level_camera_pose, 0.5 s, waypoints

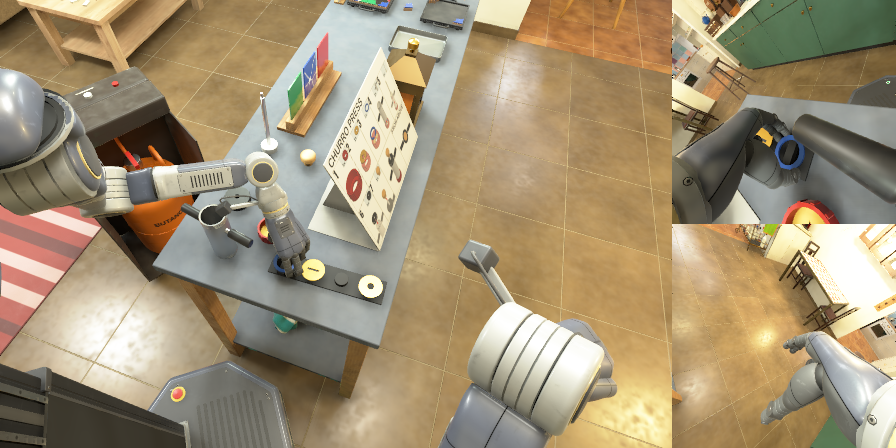R 249 489 118, 0 100 0, 95 0 32, 96, tips 15 -12 123, 24 105 124, 6 106 125, -10 40 66, -21 39 60. L -91 849 437, 0 100 0, -51 0 86, 51, tips 15 -11 125, 24 -77 125, 6 -77 126, -10 -40 66, -22 -39 60. Base. Camera 874, 3 84 54, 100 -3 0
R562622280500600500595500532096t500500500i500500500m500500500r500500500l500500500 L477712359500600500449500586051t500500500i500500500m500500500r500500500l500500500 B500500500

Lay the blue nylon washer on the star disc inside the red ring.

Rm499500500 L477712359500600500449500586034t501486499i499506499m500506498r500500497l501499498
